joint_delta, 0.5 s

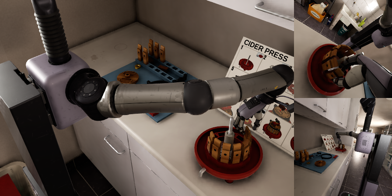R joints 111 57 52 54 -57 -109 -158, 447 -424 126, 9 -5 -99, -86 50 -10, 27, tips 13 20 105, 20 59 105, 6 59 105, -8 33 56. Torso joints 841. Base. Camera -232 -820 868, 46 63 -63, 78 -63 -7

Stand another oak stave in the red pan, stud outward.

R578512539592564498755501t500500500i500500500m500500500r500500500 B500500500
